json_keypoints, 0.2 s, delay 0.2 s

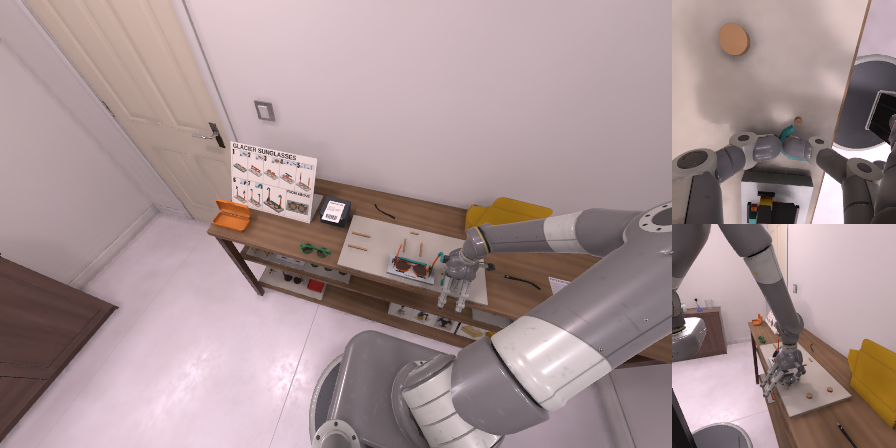R 496 -125 24, 0 0 -100, -100 -6 0, 0, tips 0 -15 158, 30 116 164, 0 8 161, -30 114 166. Base. Camera 11 178 869, 58 18 -80, 30 -96 0
{"arm": {"points": [496.1, -125.2, 143.8, 506.0, -124.7, 23.8, 485.7, -125.8, 23.9], "thumb": [0.0, -15.1, 157.7], "index": [30.3, 116.2, 163.9], "middle": [0.0, 8.5, 160.6], "ring": [-30.3, 114.1, 165.6]}, "base": [0.0, 0.0, 0.000]}

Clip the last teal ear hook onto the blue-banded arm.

{"arm": {"points": [495.6, -125.4, 168.8, 505.3, -124.9, 48.8, 485.4, -126.0, 48.8], "thumb": [0.0, -9.7, 155.0], "index": [30.3, 103.5, 172.5], "middle": [0.0, -2.3, 153.8], "ring": [-30.3, 101.4, 173.8]}}
